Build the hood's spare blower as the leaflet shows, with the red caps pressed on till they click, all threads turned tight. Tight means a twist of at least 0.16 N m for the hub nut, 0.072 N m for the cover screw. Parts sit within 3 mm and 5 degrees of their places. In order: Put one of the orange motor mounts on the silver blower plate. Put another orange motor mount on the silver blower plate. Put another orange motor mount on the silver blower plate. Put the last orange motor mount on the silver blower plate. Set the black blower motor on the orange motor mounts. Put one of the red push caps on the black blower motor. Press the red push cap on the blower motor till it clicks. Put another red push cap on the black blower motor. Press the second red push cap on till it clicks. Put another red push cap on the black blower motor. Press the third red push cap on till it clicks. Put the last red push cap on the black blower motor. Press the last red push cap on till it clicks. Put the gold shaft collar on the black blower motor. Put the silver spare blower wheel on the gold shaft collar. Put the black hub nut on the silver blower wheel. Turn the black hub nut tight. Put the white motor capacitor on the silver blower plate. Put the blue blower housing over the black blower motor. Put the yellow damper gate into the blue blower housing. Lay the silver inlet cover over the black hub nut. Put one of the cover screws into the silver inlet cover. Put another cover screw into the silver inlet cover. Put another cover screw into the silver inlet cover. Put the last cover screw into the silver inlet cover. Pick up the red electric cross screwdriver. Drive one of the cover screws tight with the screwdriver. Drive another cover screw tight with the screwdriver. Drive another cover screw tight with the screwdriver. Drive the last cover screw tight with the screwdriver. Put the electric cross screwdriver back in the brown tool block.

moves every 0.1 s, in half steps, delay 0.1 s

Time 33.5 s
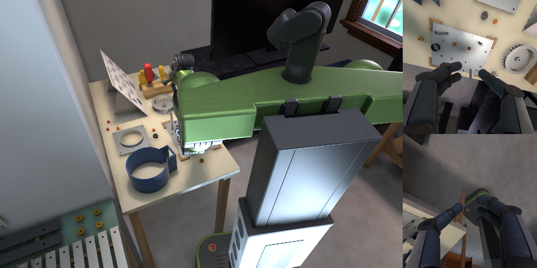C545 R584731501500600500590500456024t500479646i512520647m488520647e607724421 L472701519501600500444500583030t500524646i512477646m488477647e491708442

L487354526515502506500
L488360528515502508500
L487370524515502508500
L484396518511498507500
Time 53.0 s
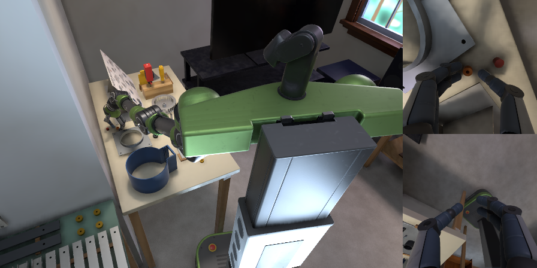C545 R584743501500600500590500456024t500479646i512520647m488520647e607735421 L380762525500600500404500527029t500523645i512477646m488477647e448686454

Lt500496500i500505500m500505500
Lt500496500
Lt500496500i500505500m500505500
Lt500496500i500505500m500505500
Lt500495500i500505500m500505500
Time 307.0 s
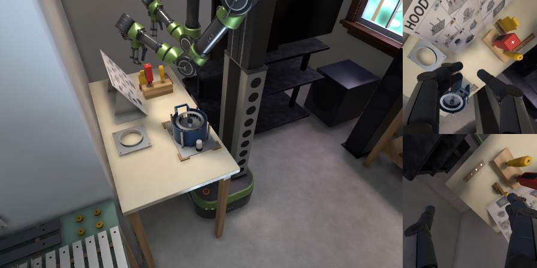C545 R432686663500600499479500402126t500425645i512574646m488575646e488669597 L420681571496600504541498591026t500522645i512479647m488480646e489654516

L485492613497448496500
L481490616500448498500
L477490616500448500500
L475492616500448502500
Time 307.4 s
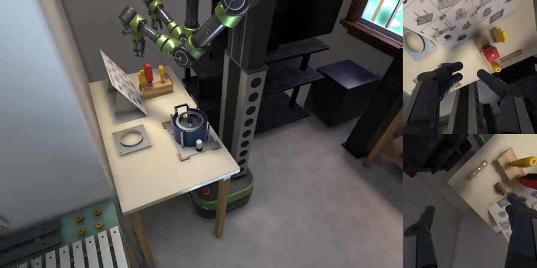C545 R432686666500600500481500402126t500425645i512574646m488575646e487669598 L418680589500600500515500599026t500522645i512479647m488480646e485648526

L473492617500448502500
L473492615502448502500
L475490612502450502500
L478490606503452504500
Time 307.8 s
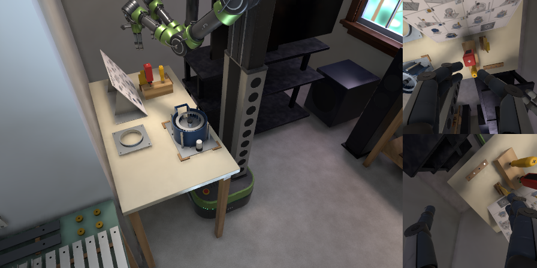C545 R432686666500600500481500402126t500425645i512574646m488575646e487669597 L413679607501600499487501599026t500522645i512479647m488480646e482639536

L484492575501466504500
L491496542
hold
hold
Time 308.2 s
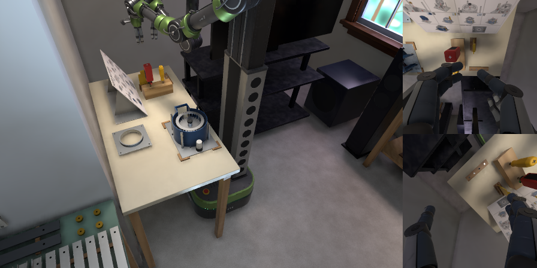C545 R432686666500600500481500402126t500425645i512574646m488575646e487669597 L410678621500600499466501594026t500522645i512479647m488480646e479630545

hold
hold
L504502499
hold
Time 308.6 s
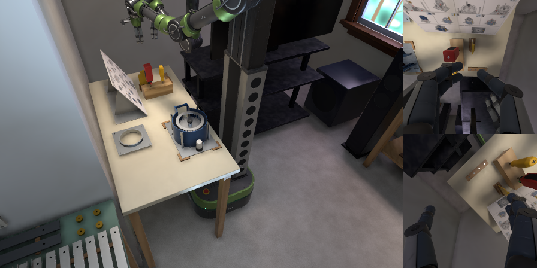C545 R432686666500600500481500402126t500425645i512574646m488575646e487669597 L410678621500600500465500594026t500522645i512479647m488480646e479629546

L506502499
R504500497 L506502497
hold
hold
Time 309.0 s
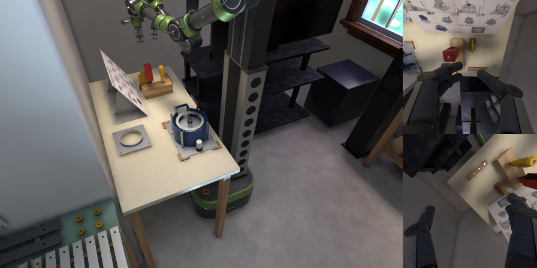C545 R432686666500600500481500402126t500425645i512574646m488575646e487669597 L410678621500600500465500594026t500522645i512479647m488480646e480630546

hold
hold
R504502499 L502500512500494500500
L499498522500488500500
L499498522
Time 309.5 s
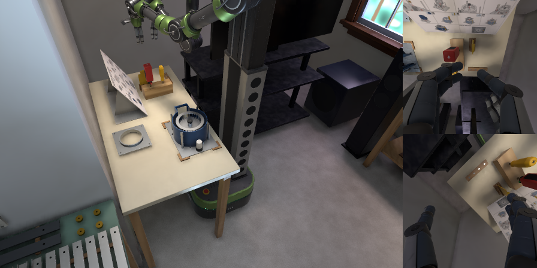C545 R432686666500600500481500402126t500425645i512574646m488575646e487669597 L410678621500600500465500594026t500522645i512479647m488480646e480630546

L500498514
hold
hold
hold
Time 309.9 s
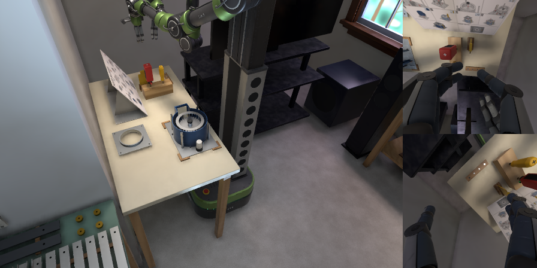C545 R432686666500600500481500402126t500425645i512574646m488575646e487669597 L410678625500600499461500592026t500522645i512479647m488480646e479627548

hold
hold
L502500498
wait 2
R502502498 L504502497
R502510498e496510503 L504510497e498508500
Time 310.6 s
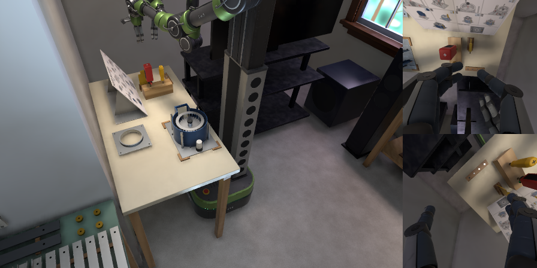C545 R432686666500600500481500402126t500425645i512574646m488575646e487669597 L409678624500600499461500592026t500522645i512479647m488480646e479627548

R504524497e496524503 L504524497e498522500
R504540499e496540503 L504540497e498538502
R504554499e498550502 L504554499e498546502
R502566500e500556500 L502566500e498552502
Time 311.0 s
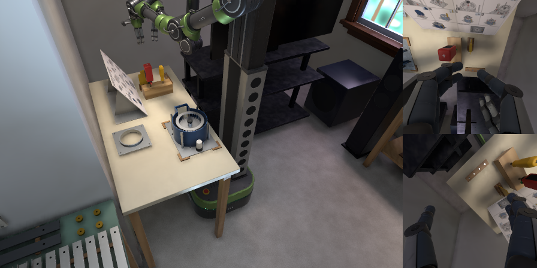C545 R432690665500600500481500402126t500425645i512574646m488575646e487672597 L409682624500600500461500592026t500522645i512479647m488480646e479630548

R502570500e500558500 L502568500e498554502
R502566500e498558500 L504564499e498556502
R504560497e498558502 L504560499e498554502
R504558497e498558502 L504558497e498554502
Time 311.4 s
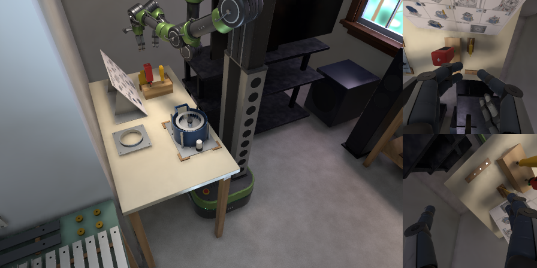C545 R432701666500600500481500402126t500425645i512574646m488575646e488681597 L409692624500600499461500592026t500522645i512479647m488480646e479638548

R504558497e498558502 L504558497e498554502
R502560500e496558503 L502558498e498554502
R502560500e496558503 L502560500e498554502
R502560500e496558503 L502560500e498554502
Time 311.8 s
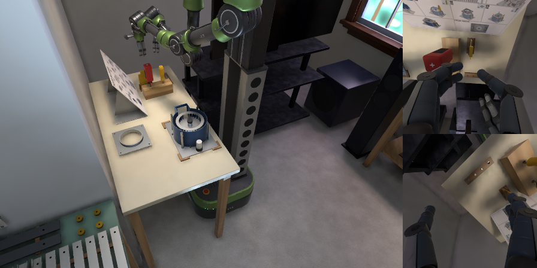C545 R432710665500600500481500402126t500425645i512574646m488575646e488690597 L410701624500600499461500592026t500522645i512479647m488480646e479648548

R502558500e496558503 L502558500e498554502
R502558500e496558503 L504558499e498554502
R504558499e496558503 L504558499e498554502
R504558499e496558503 L504558497e498556502
